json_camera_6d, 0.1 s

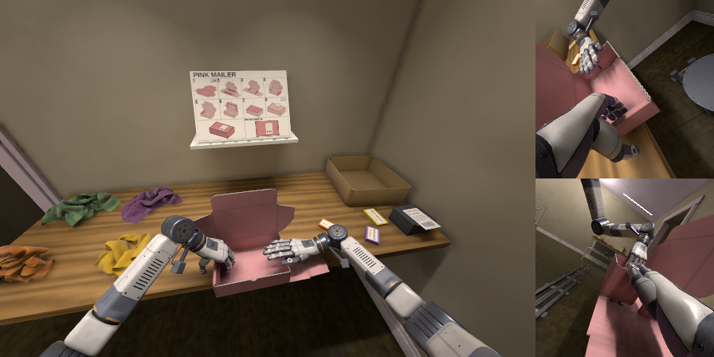R 68 328 658, -56 78 27, -81 -46 -37, 28, tips 49 106 74, 27 143 97, 4 153 102, -18 145 98, -40 124 84. L -179 317 617, -16 84 52, -97 -4 -23, 64, tips 15 -8 125, 21 -88 126, 4 -87 126, -12 -87 122, -28 -89 108. Base. Camera 1461, 0 -84 -55
{"right": {"position": [0.068, 0.328, 0.658], "rotation": [0.171, 0.426, -0.889, -0.808, -0.455, -0.373], "gripper": 0.028, "thumb": [0.049, 0.106, 0.074], "index": [0.027, 0.143, 0.097], "middle": [0.004, 0.153, 0.102], "ring": [-0.018, 0.145, 0.098], "little": [-0.040, 0.124, 0.084]}, "left": {"position": [-0.179, 0.317, 0.617], "rotation": [0.176, 0.544, -0.820, -0.972, -0.039, -0.234], "gripper": 0.064, "thumb": [0.015, -0.008, 0.125], "index": [0.021, -0.088, 0.126], "middle": [0.004, -0.087, 0.126], "ring": [-0.012, -0.087, 0.122], "little": [-0.028, -0.089, 0.108]}, "base": [0.000, 0.000, 0.000]}

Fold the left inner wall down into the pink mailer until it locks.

{"right": {"position": [0.068, 0.332, 0.660], "rotation": [0.170, 0.415, -0.894, -0.813, -0.454, -0.365], "gripper": 0.029, "thumb": [0.052, 0.104, 0.076], "index": [0.027, 0.143, 0.097], "middle": [0.004, 0.154, 0.102], "ring": [-0.018, 0.145, 0.098], "little": [-0.041, 0.121, 0.087]}, "left": {"position": [-0.180, 0.316, 0.616], "rotation": [0.186, 0.543, -0.819, -0.979, 0.027, -0.204], "gripper": 0.096, "thumb": [0.015, 0.024, 0.117], "index": [0.020, -0.120, 0.114], "middle": [0.004, -0.122, 0.115], "ring": [-0.012, -0.121, 0.112], "little": [-0.029, -0.116, 0.092]}, "base": [0.000, 0.000, 0.000]}
